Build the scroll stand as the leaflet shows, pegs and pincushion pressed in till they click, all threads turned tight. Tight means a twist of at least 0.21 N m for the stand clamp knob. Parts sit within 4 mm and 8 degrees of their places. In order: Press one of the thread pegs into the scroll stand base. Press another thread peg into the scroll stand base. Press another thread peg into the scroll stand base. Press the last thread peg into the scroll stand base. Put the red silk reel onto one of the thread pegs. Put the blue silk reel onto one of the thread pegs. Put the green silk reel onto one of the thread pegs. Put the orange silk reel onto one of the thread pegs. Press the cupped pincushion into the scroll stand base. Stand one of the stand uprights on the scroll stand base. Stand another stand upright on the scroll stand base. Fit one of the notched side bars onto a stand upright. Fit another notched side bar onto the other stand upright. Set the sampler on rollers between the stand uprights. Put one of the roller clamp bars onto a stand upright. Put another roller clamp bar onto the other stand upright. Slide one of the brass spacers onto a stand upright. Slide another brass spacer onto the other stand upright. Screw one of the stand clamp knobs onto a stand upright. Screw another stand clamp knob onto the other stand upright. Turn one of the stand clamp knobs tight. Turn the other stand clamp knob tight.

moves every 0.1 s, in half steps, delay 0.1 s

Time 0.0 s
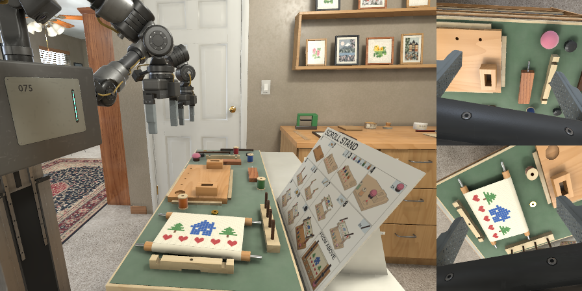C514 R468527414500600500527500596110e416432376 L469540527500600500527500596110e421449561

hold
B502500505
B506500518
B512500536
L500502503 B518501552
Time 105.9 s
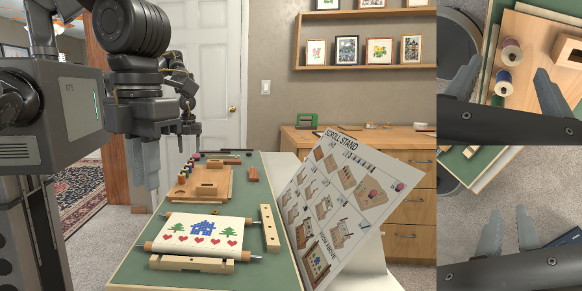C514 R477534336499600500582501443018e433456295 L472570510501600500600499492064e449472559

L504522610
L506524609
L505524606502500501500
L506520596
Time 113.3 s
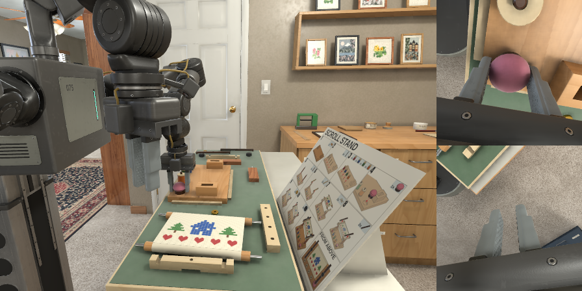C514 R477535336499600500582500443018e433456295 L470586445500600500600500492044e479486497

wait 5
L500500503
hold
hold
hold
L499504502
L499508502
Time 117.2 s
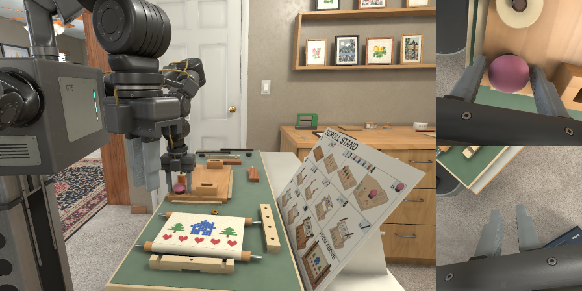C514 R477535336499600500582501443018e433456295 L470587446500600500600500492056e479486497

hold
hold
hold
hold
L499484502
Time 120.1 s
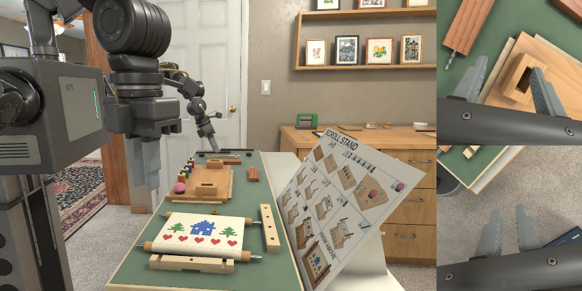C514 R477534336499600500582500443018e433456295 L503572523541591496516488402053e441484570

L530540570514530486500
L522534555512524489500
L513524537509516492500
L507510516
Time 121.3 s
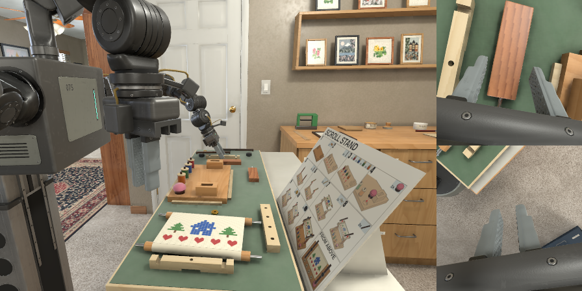C514 R477535336499600500582500443018e433456295 L510585539549587495491500400053e433496578

L500534500
L500520500
hold
L500502500
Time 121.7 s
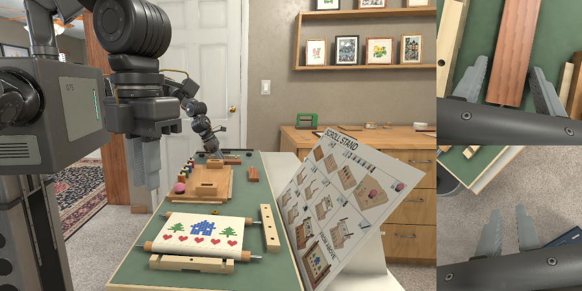C514 R477534336499600500582500443018e433456295 L510591539550587495491500400053e434500577

hold
L500502500501500498460
L498500499501500498460
L498500499500500500460
hold
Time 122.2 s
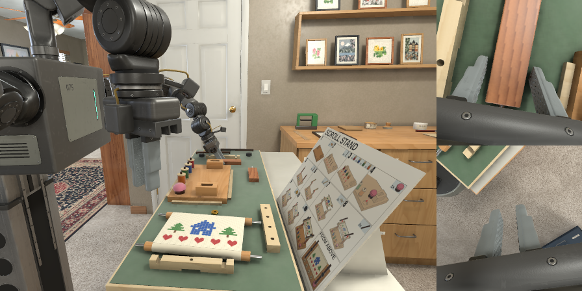C514 R477535336499600500582500443018e433456295 L510592539550586496491500400053e434500577

L500500500500500500460
hold
hold
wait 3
L500478500497498500500
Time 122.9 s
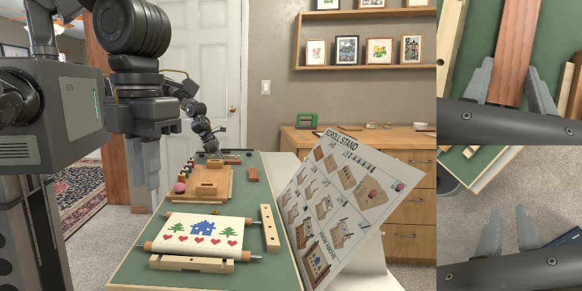C514 R477535336499600500582500443018e433456295 L510592539550586496491500400039e434500577

L500460497493496502500
L498456490485490506500e493472502
L494464485475484511500
L494470482471482513500
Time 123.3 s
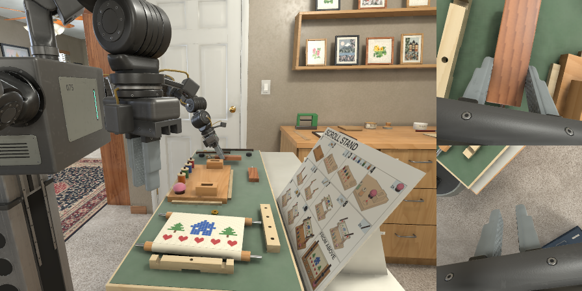C514 R477535336499600500582500443018e433456295 L510585538548587491496492400039e433497578

L494470482472480515500
L493472481472480515500
L494470479472480515500
L494470482473480517500
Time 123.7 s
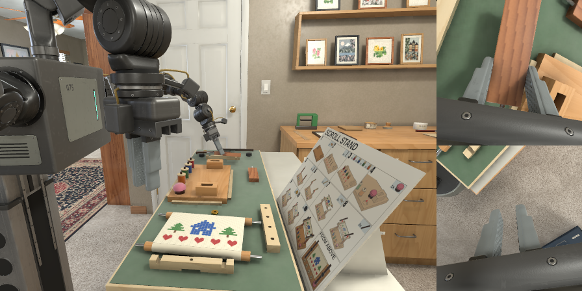C514 R477535336499600500582500443018e433456295 L508579534541589479512472405039e432494579

L494470482472480518500
L494472482472482518500
L494470482475482518500
L493470481475480521500
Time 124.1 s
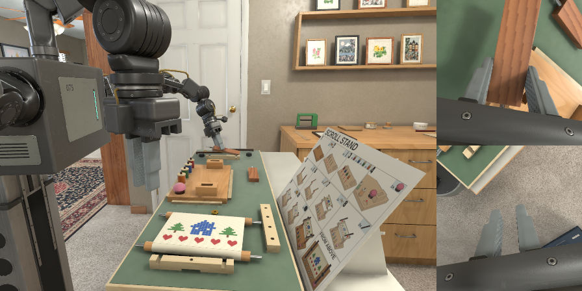C514 R477535336499600500582500443018e433456295 L507573530533588467530457415039e431493579

L494468479475480521500
L494470482475482521500
L494470482475482521500
L494470482476482522500
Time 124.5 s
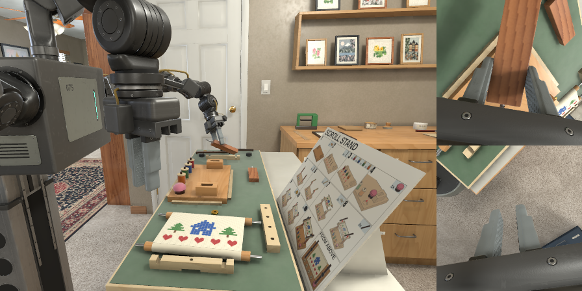C514 R477535336499600500582500443018e433456295 L506566526525586455548449429039e431492579

L494470482478482523500
L494468482477482525500
L493470481477482525500
L493470481478482526500
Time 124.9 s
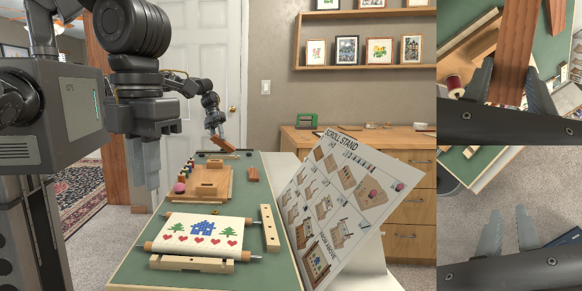C514 R477535336499600500582500443018e433456295 L505560522517581444566448445039e432492578

L494472482480484527500
L494472482480484527500
L493476484480484527500e507498495
L494480482480484527500e507498495
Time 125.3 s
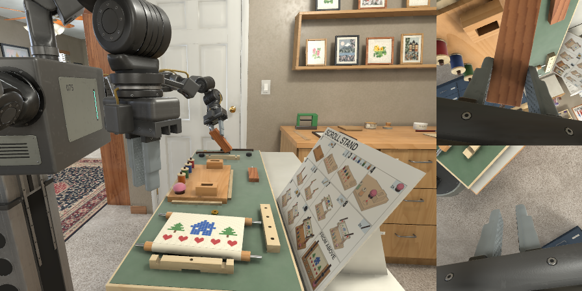C514 R477535336499600500582501443018e433456295 L503554518508574433583457463039e434492577

L494484482480486527500e508506496
L494488482481486529500
L493490484481486529500
L493490484483486530500
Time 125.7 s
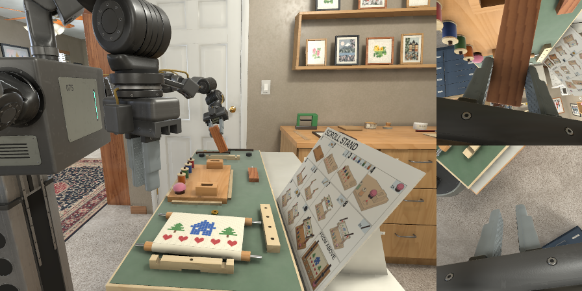C514 R477535336499600500582500443018e433456295 L502551515502566425592469476039e435493576

L493492484483488530500
L494500482482488531500
L496510483483490530500
L496516486487492525500
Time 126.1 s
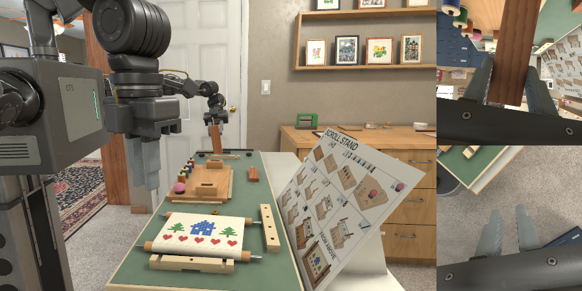C514 R477535336499600500582500443018e433456295 L501550511496556417599489487039e437497575

L498518490490494518500
L497512495494496510500
hold
hold
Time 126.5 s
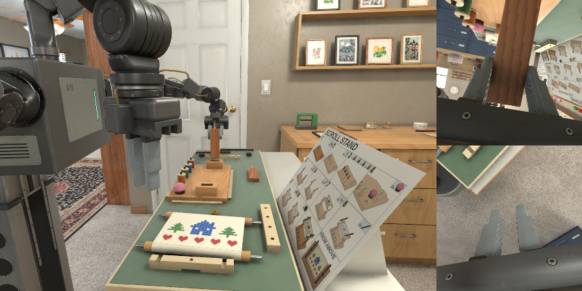C514 R477535336499600500582500443018e433456295 L500553510493550414600500491039e439501574

hold
hold
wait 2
L499504502
L497508503500502500500
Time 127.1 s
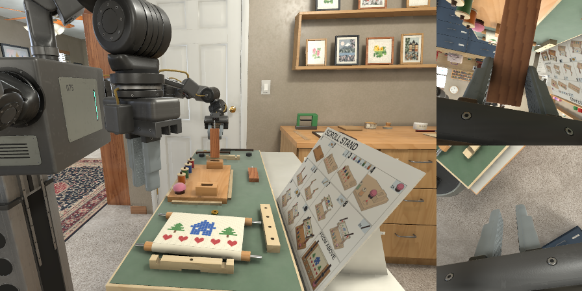C514 R477535336499600500582500443018e433456295 L500553510493550414600500491039e439502575

L497510503
L500510500
L500514500
L500516500
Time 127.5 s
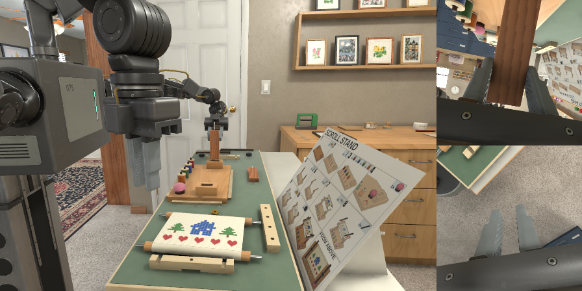C514 R477535336499600500582500443018e433456295 L500556510492550414600500490039e439502574

L500516500
L500514500
L500508500
hold
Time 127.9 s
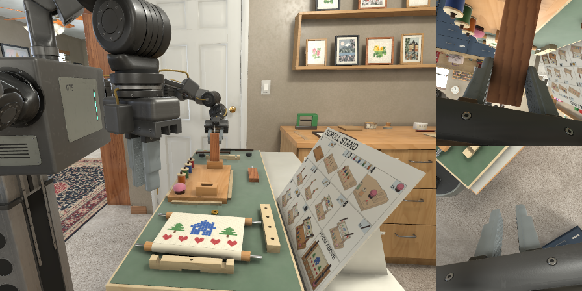C514 R477535336499600500582500443018e433456295 L500559510492550414600500490039e440504574

hold
L500508500
L500518500
L500528500
L499532502
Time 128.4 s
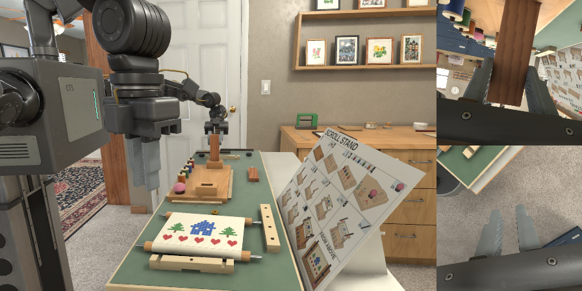C514 R477535336499600500582500443018e433456295 L500561510492550414600500490039e440505574

L499524502
L499514502
hold
L500502500
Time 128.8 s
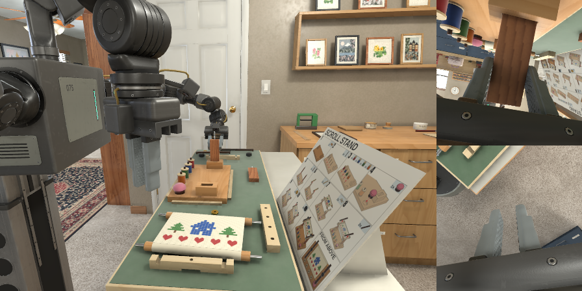C514 R477535336499600500582500443018e433456295 L500566510492550414600499490039e441507573

hold
hold
L500502500501500498511
hold
hold
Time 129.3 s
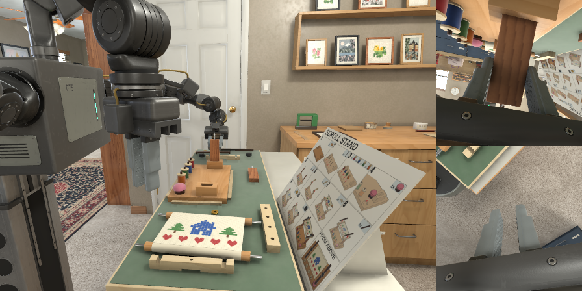C514 R477535336499600500582500443018e433456295 L500566510492550414600499490039e441507573

L500502500500500500500
hold
hold
hold
hold
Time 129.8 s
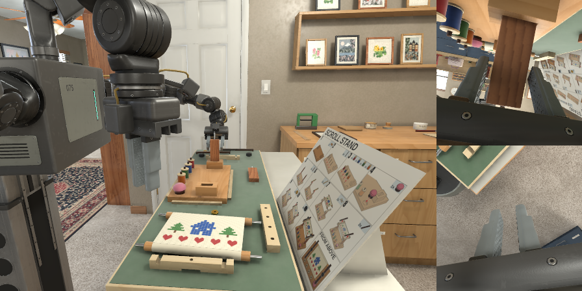C514 R477535336499600500582500443018e433456295 L500566510492550414600499491050e441507573

L500488500
L500474500
L500450500
L500430500
L503414500503500500500
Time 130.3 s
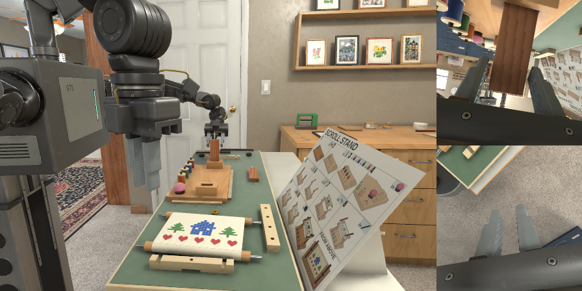C514 R477535336499600500582500443018e433456295 L500561510492550414600499491050e440505574

L511410496504500501500
L533422491513500500500e529436472
L557442485520500498504e552430450
L574480481525500498500
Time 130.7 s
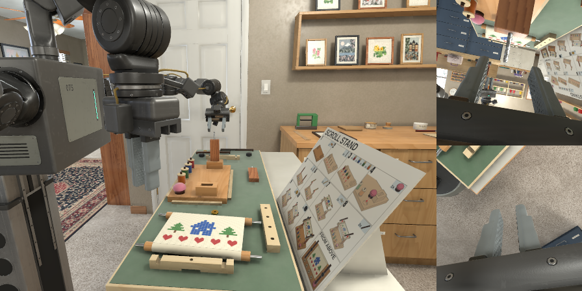C514 R477534336499600500582500443018e433456295 L503544510493554416600500491050e441495572

L576522480527500499500
L572562482527500499500
L567586485525500498500
L563596487523500498500
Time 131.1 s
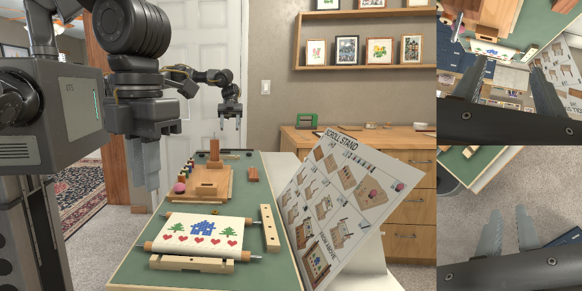C514 R477535336499600500582500443018e433456295 L518545505493568427600500491054e456487557

L563598487523500498500
L561596486524498496500
L561594486524498496500
L554586488521498497500
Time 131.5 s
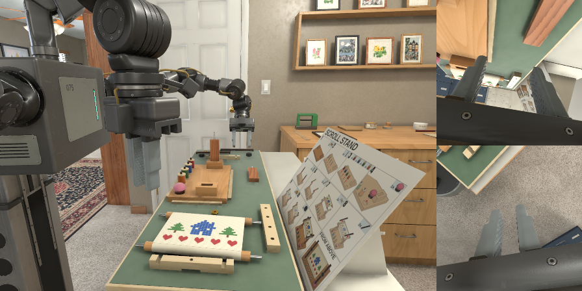C514 R477535336499600500582500443018e433456295 L531564503494579439600500491054e469493539

L545574490517500498500
L534554494514500499500
L521536497
L508518499
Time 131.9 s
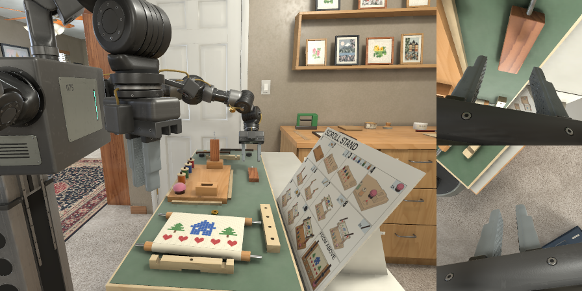C514 R477535336499600500582500443018e433456295 L540579501495586449600500491054e477503521

hold
hold
L500502500
hold
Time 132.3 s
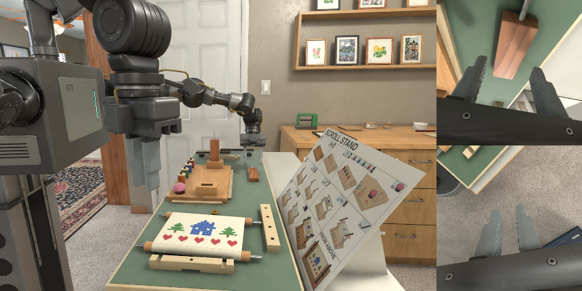C514 R477534336499600500582500443018e433456295 L541581500495587450600500491054e477505519

L500504500
L500512500
L500528500
L500544500501498498500
